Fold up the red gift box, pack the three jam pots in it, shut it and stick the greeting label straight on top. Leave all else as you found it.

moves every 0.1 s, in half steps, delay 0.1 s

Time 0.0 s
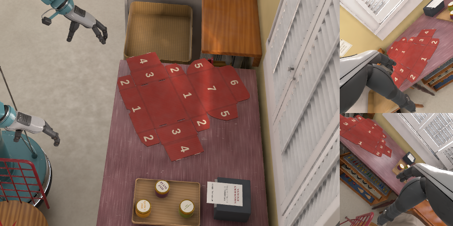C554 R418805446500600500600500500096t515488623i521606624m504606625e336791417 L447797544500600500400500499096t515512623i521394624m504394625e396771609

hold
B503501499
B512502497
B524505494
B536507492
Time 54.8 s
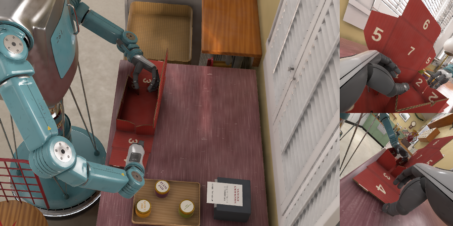C554 R493854460506593535515464592057t516507624i521579625m504579625e440770411 L497844532486526404403516519032t522475624i521428625m505428626e421808605

R500498515t497510501
R500486513t498511500
R502474512t499511500
R502468514t499513499
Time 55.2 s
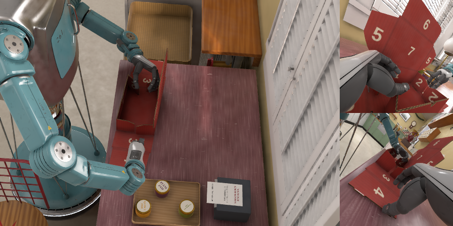C554 R493853462506593536515464592057t514507625i521579625m504579625e440768409 L497844532486526404403516519032t522476624i521428625m505428626e421808605

R504468520t500515499
R503468524t501516499
R504470526t502514499
R504470528t502511499
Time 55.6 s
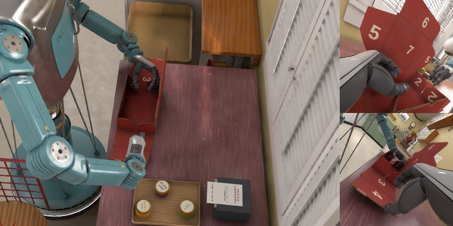C554 R493846465506593536515463592049t513515624i521579625m504579625e439764407 L497845532486526405403516519032t519476624i521428625m505428626e421808605

R503472532t503509499 L498508501498500501500
R505476536t502506499 L498504501
R507482536t501497500
R505482532t500492501
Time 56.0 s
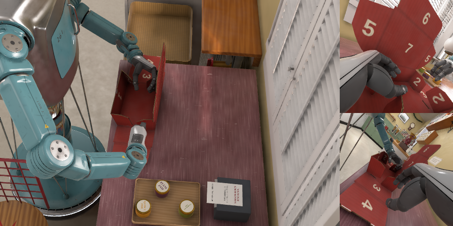C554 R494840472506593537514463592040t515524623i521579625m504579625e441762407 L497846532486526405403516518034t516477624i521428625m505428626e421808605

R501476516t500491501
R499472496
R494488466t500497500
R491512442
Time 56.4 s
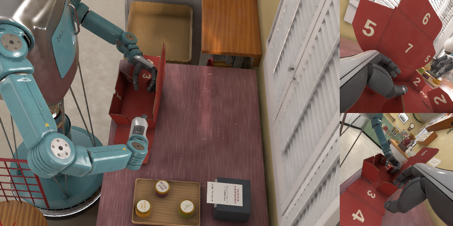C554 R494835473506593537514463592049t515515624i521579625m504579625e440759405 L497846532486526404403516518034t516477624i521428625m504428626e421808605

R490542432502500499500
R492564438
R494580454506500500500
R496582472508500500500
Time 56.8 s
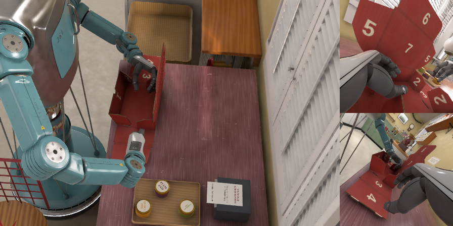C554 R492845460506592538514461591050t515515624i521579625m504579625e438766407 L497846532486526404403516518034t516477624i521428625m504428626e421808605

R498556486506500498500
hold
hold
hold
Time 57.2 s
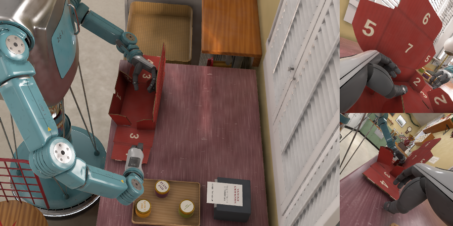C554 R492854458507590542514457589050t515514624i521579625m504579625e439772411 L497846532486526404403516518034t516477624i521428625m504428626e421808605

R500478500 L499488498
R500454500 L499472498
R500444500501502502500 L500456500
R497450503504504505500t500498500i500502500m500502500 L501448502500502500500t500503500i500498500m500498500
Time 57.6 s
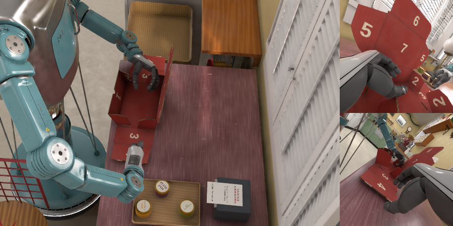C554 R492848458507591542514458590050t515514624i521579625m504579625e437767407 L497842532486526404403516519034t516478624i521428625m504428626e419808607

R495460506507510515500 L500450500509510489500i500497500m500497500
R494470508509514522500t500497500i500503500m500503500 L501456498520520477500
R493480511513520529500t500497500i500503500m500503500 L503472497533532465500
R491488511515526537500 L503486495541540454500
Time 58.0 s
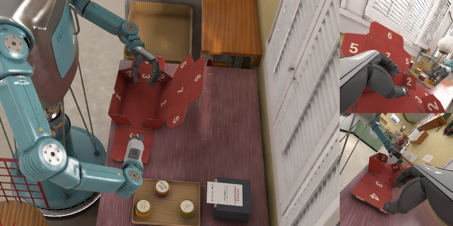C554 R491840459500589546526456586055t515512624i521582625m504582625e435763404 L497832532480538409408524530039t515480624i521426625m504426626e425804616

R487492512517528541500t500496500i500504500m500504500 L503492495545544449500
R487494512517528541500t500498500i500502500m500502500e495496497 L500494494547546448500e577468533
R487494512517528541500t500495500i500504500m500504500 L498494494549546448500
R488494514517528541500t500498500i500502500m500502500 L498496492549546448500
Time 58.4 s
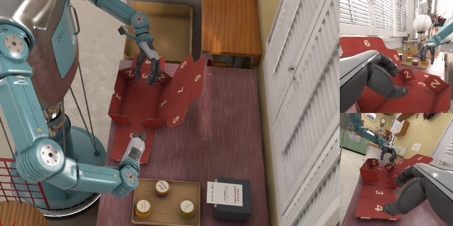C554 R488838462485581557556459572061t515509624i521585625m504585625e434763404 L497832532475573436436537567040t515480624i521425625m504425626e441798623

R485496513517528541500t500495500i500505500m500505500 L497496490548546450500
R487496512516530539500t500498500i500502500m500502500 L495496491548546450500
R487494512516530539500t500494500i500505500m500505501 L496500493548544450500
R485494513518528540500t500498500i500502500m500502501 L494506493544542451500
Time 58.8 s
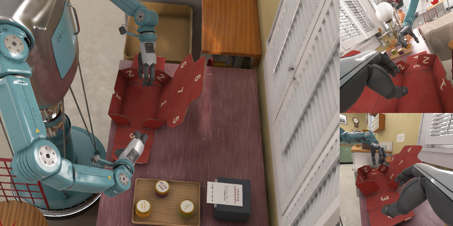C554 R485836465477567571580472553069t515505624i521589625m504589625e430763402 L497832531492596473476525594040t515480624i521425625m504425626e453793622

R485494513518528540500t500494500i500505500m500506500 L496522493536536460500
R485496513517528541500t500497500i500502500m500502500 L500544492529528470500
R483494513517528541500t500494500i500506500m500506500 L504572493518516482500
R484494515516528539500t500498500i500503500m500502500 L506588492
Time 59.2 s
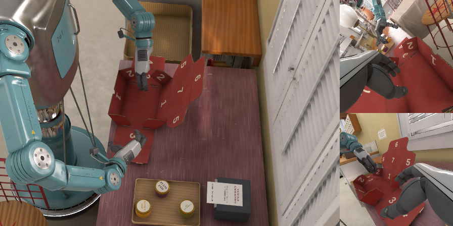C554 R481834469475549583594493533079t515499624i521594625m504594625e427762401 L497839531515599496503503600040t515480624i521425625m504425626e457793617

R483494513516528539500t500495500i500506500m500506500 L505584494501502498500
R483496513517528541500t500497500i500502500m500503500 L503568497
R483496513517528541500t500495500i500505500m500505500 L501550498
R483494513515526537500 L500538500
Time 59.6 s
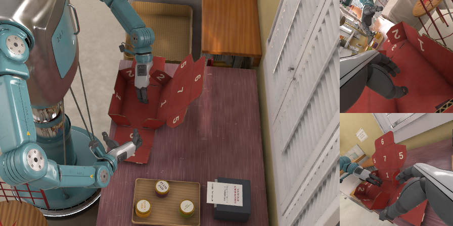C554 R478833472481532593597519513090t515494624i521599625m504599626e423761399 L498856530517599498505501600040t515480624i521425625m504425626e455796613

R488496510509516524500 L500520500
hold
Lt500499500
Lt500498500
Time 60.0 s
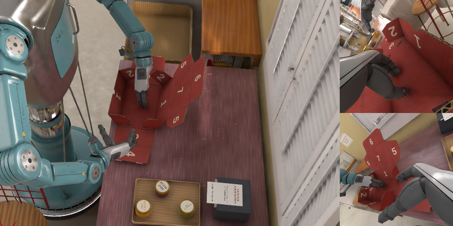C554 R476832474487524596594533505096t515492624i521603625m504602625e421761399 L498857529518598498505501600041t515482624i521426625m504425626e455797612

Li500499501
R511500522501502496500t500498500i500501500m500502500
R529500562500504492500 Lt499497500
R549500586500508479500
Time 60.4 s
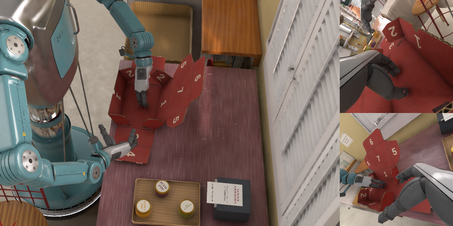C554 R478832477488524596595531504096t515490624i522603625m504603625e422764400 L498857529518598498505502600041t515483624i521427625m504425626e455797612

R565502585498516459500e493588546 Lt500496500
R573512570498522452500m500501499 Li501498501
R577526560498524465500m500501499 Lt500495500
R563532548499518484500m500501500
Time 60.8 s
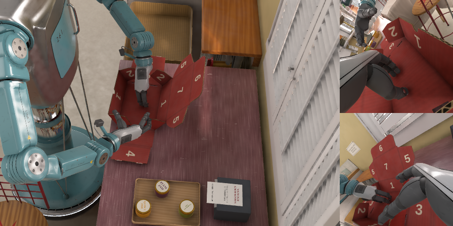C554 R492833494505526596600505493096t515490623i521602625m504604625e422783413 L498857529518598497505502600041t515482624i521427625m504425626e455797613

R533530528501510502500 L499520504t499495500
R503522511501504510500 Lt499495500i500498500
R481514506
R468508505501500504500 Lt499495500i500497500
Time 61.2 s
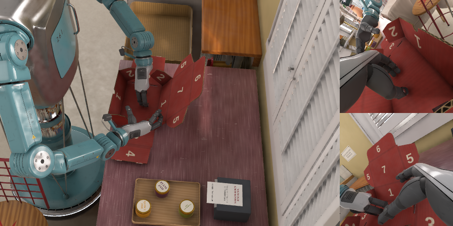C554 R497838500511526596599505487096t515490623i521602625m504605625e421788417 L498857529518598497504502600041t515482625i521426625m504425626e455797613

R461506503 Lt499495500
R461510503500500500500m500499500 Lt499495500
R464514505499500496500 Li501498501
R473514502500500492500m499498500
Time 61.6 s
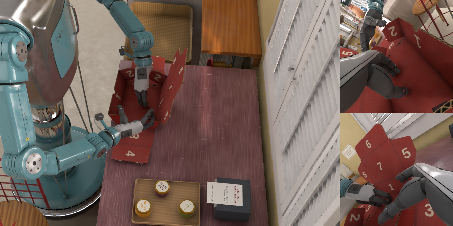C554 R489839501511526596599505487096t515490623i521602625m505605625e415790417 L498857530518598498504501600040t515481625i521426625m504425626e455797613

R485516500498500486500m498497501
R498514499497500484500t500504501i500497500m499495500 Lt499494499
R504508499499500490500t500506502i500499500m499498500
R506504498t500511503i500497501m499498500
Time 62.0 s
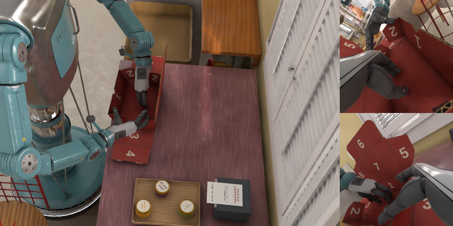C554 R486842501514526596599495487094t516491624i521599626m505602625e413792419 L498857529518598498504502600039t515480625i521426626m504425626e455797613

R508504498499500498500t499514503i500496501m499497501
R508506498499500498500t499511502 Lt501497499
R508506498499500498500 Li501497500
R508504498499500498500t498504500
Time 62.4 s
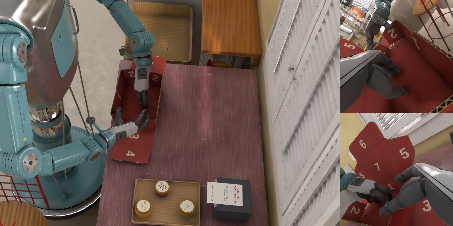C554 R487842501515526596599492487077t518505627i521594627m505599626e414792420 L498857529518598497505503600037t514479624i521427625m504425626e455797613

R508504498499500498500m499499500 Lt501499500
R508506498499500498500i500499500 Li500496501
R506508498501500498500t498501500m499499500
R506508500501500496500i500499500m499498500 Lt502500501
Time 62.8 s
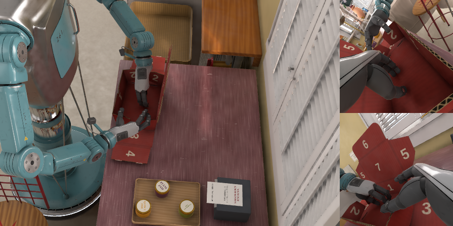C554 R488842500515526595599490487073t518508627i521593628m505598626e415792420 L498857529518598497505503600037t514478624i521426625m504425626e455797613

R506508500499500496500t497501499i500499500 Lt502501501
R506510500499500496500t497501499
R506510498498500494500i500499500 Lt502502501
R504512499498498494500t496500499i500498499m499498499 Lt503502501
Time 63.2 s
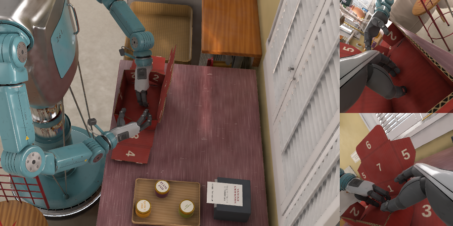C554 R490842500517525595598486487069t520511627i521592628m505597626e415793422 L498857529518598497505502600037t514478624i521426625m504425626e455797613

R504512501499498496500t496500499 Lt503503501
R503514503499500498500t495500499i500498499m499497500 Li501495501
R501518504499500498500t495501499i500497499m499495500 Lt503504501
R500520506t495502498i500495499m499494500
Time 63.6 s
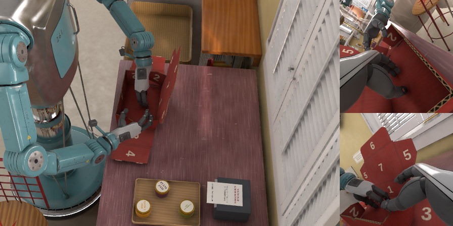C554 R491843500517525595598482487062t521515626i521589627m506595625e417794423 L498857529518598497505502600037t514478624i521427625m504425626e455797612

R499520511t495505498i500492499m498491500 Lt503505501
R497518518t494507498i500490499m498488500
R498516521t494506499i500490499m498488500 Li500494501
R500516521t494506499i500491499m498489499 Lt503506501
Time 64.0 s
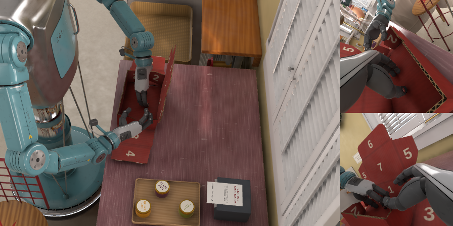C554 R491844502517525595597481487046t522523624i521581626m506587625e417795424 L498857529518598497505502600037t515479624i522427625m504425626e455797612

Rt494506499i500492499m499491499
Rt494505499i500493499m499492499 Lt504507501
Rt493505499i500494499m499493500 Li500493501
R500510500500500500500i500496500m499494500
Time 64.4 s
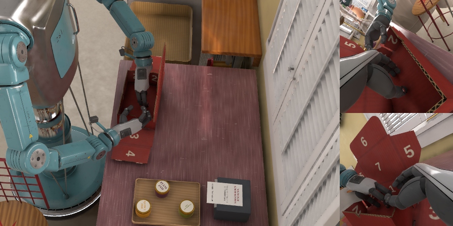C554 R491844505517525595598482487026t523531623i521569624m505574624e417796426 L498857529518598497505502600037t515479624i521427625m504425626e455797612

Rt493500500i500499500 Lt504508500
Rt493495501i500501501m499498500
R500512500t493494502i500503501 L499516504i500492501
R500514500t493493502m500500501 L499508504t504507501
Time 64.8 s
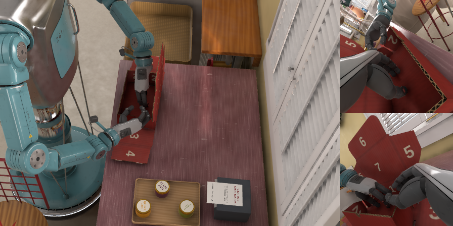C554 R491844505517526595597481487023t522531623i521567625m505571624e417796426 L498857529518598497505502600039t515481624i521427625m504425626e455797612

R499516498 L499482504
R498518499t493495500i500502500 L501448502
Rm499500500 L503418503499498502500t498496499i500504499m500501499
Rt492496500 L500412508497494505500t498486498i500513498m500504499
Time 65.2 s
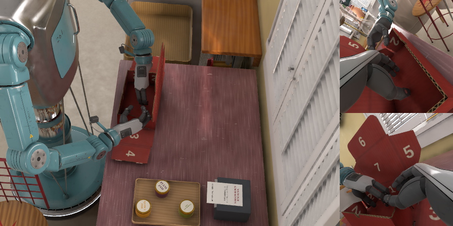C554 R492844505517525595597482487028t523528624i521570625m505571625e417796426 L498850530517598498505502600049t519487625i521419626m504425626e457795615

Rt492495500i500501500 L501426523494482514500t497494500i500504500m500502500
L501446544488470529500t498496500i500502500
Rm499501500 L499468565482456543500t500487497i500509498m500505499
L496482578478446551500t499500500i500501500m500499500
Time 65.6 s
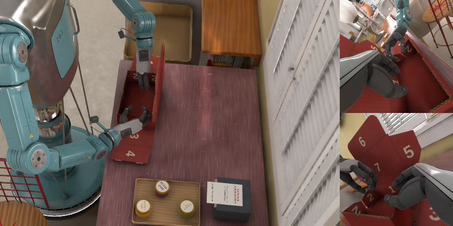C554 R492844505517525595597482487029t523527624i521571625m505571625e417796426 L498835536503600493488508599036t516478624i521427626m504428625e454791624

L496492583472442554500m500499500
L499496580468442553500t499508502i500494501m500496501
L503502572466444552500t500505500i500496500m500497500e436492544
L503508564461446549500t500503500i500498500m500498500
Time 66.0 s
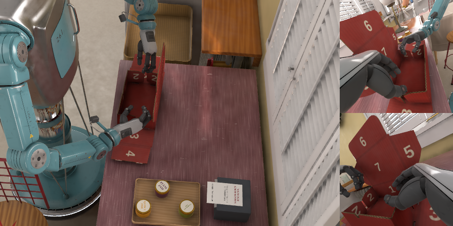C554 R492844505517525595597481487030t523527623i521571625m505572625e417796426 L496833552474591467444514582036t515478624i521427625m504427625e442788637

R496518499t492495501 L504514555456448547500
L508516548453448544500
L508520541450448542500
L507524538449448540500t500502500i500498500m500498500
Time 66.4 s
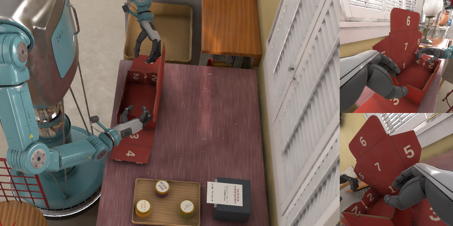C554 R492844505517526595597481487031t523526624i521571625m505572625e417796426 L496835562468562429414512550039t515480624i521426625m504426625e428791637

L511536530452452535500t500508500i500493500m500492500
L516550520460460527500t500502500i500498500m500498500
L514564490474472516500t500506500i500495500m500495500
L510572457487484506500t500509500i500491500m500492500
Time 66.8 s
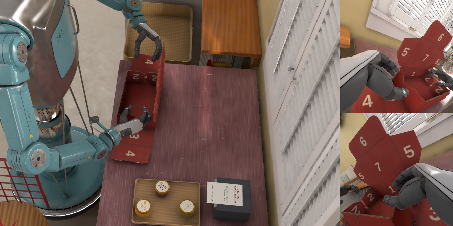C554 R492844505517526595597481487031t523526624i521571625m505572625e417796426 L499842567484529406401501517048t515485624i521422626m504421625e421800626

L501550427t500512500i500488500m500488500
L493522408
L488506399
L488502399
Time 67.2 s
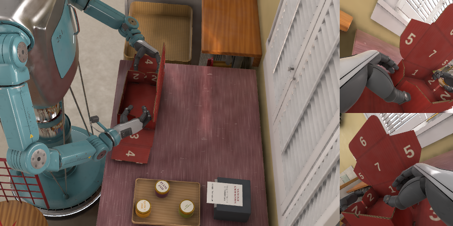C554 R492844505517526595597482487031t523526624i521571625m505573625e417796426 L499850552488526404401500512071t514497624i521411626m504410625e421805614

L490500424t501500500i500498500
L495500464t502495501i500501500m500502500e500502492
L505496530500498500500t501493500i500504500m500505500
L510492581
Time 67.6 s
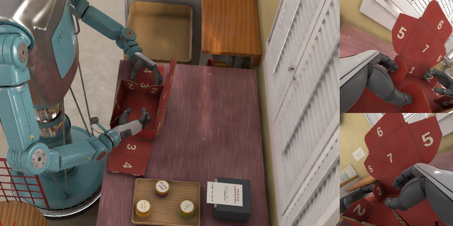C554 R491846505517526595598482488034t515523624i521571625m504572625e417797426 L498850541487526404401500513071t515496624i521410626m504410625e421806612

L512492601t500496500i500504500m500504500
L513492598t500494500i500504500
L509494564t501481498i500512499m500507499
Lt500498500i500501500m500501500
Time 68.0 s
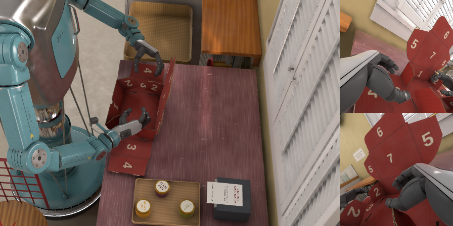C554 R491846505517526595597481487034t515523624i521571625m504572625e417797427 L500848560488526404401500512058t516489624i521416626m504415625e421803620

L501500502t499505500
hold
hold
L507498515511520474500t500499500i500501500m500501500
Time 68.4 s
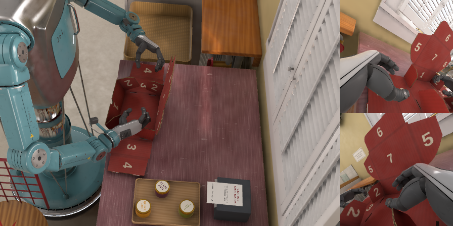C554 R491846505517526595597481487034t515523624i521571625m504572625e417797427 L500848561488526404401500513058t515489624i521416626m504416625e421803620

L511496528521540446500t501489500i500506500m500503500
L515492535525548432500t500497500i500502500m500502500
L512490534527548431500t500495500i500503500m500502500
L510490534528548433500t500502500m500502500e562476519
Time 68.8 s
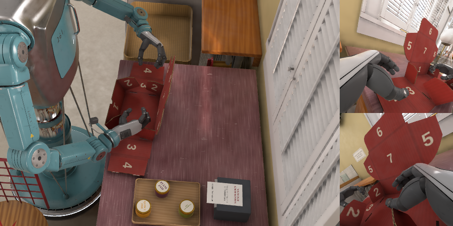C554 R491846505517526595597481487034t515523624i521571625m504572625e417797427 L502848567477546414414532540050t515484624i521419626m504418625e434801621

L508492535526548434500e556474521
L508492535526548434500t500502500
L506490534525548432500m500501500
L506490534527548431500
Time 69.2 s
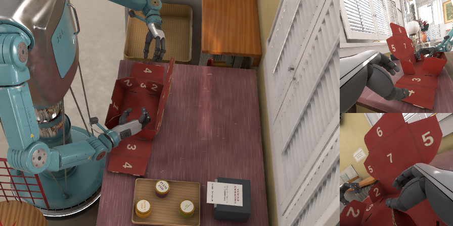C554 R491846505517526595597481487034t515523624i521571625m504572625e417797427 L504847576480573434456554572050t515485624i521420626m504420625e443796625

L503496532526548434500
L503508530520542442500
L504524526510532451500
L501548516497520468500
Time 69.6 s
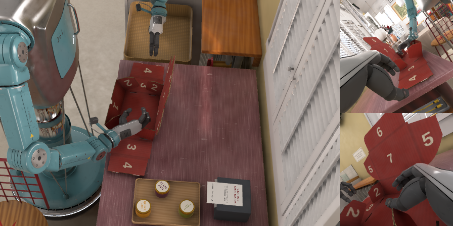C554 R491846505517526595597481487034t515523624i521571625m504572625e417797427 L505848583499587451507549587050t515486624i521421626m504420625e446793628

L498566509485510484500
L499552502485504492500
L500524500
hold
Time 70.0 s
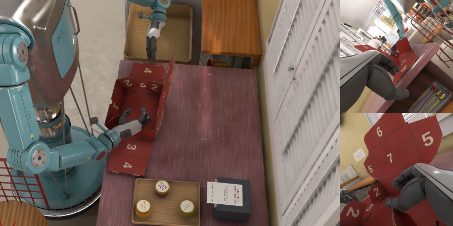C554 R491846505517526595597481487034t515523624i521571625m504572625e417797427 L505858584506582444519554582050t515486624i521421626m504421625e454794620

hold
hold
hold
hold
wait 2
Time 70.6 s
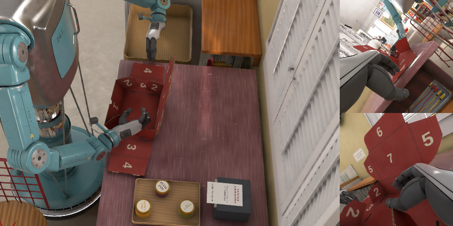C554 R491846505517526595597481487034t515523624i521571625m504572625e417797427 L505858585506583444519554582050t515486624i521421626m504421625e454794620

R500486500502500501500
R501468498503500503500
R501450498
R502442499498496499500t500497500i500503500m500502500
